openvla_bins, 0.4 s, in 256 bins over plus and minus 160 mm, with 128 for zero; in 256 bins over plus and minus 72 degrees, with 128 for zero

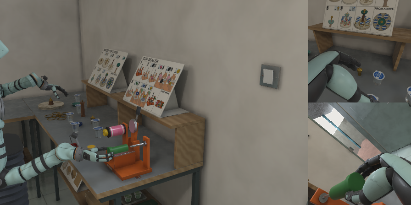R -203 221 1356, 85 -17 50, 52 39 -76, 36, tips 12 14 104, 18 63 105, 3 63 105. L -584 -42 1921, 67 74 -2, -31 26 -91, 76, tips 13 5 104, 18 -83 106, 3 -84 105. Base. Camera 731, 0 -96 -27

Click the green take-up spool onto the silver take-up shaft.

134 128 131 128 127 128 68 128 128 128 128 128 128 128 128 128 128 128 128 128 128 128 242 128 128 128 128 128 128 128 128 128 128 128 128
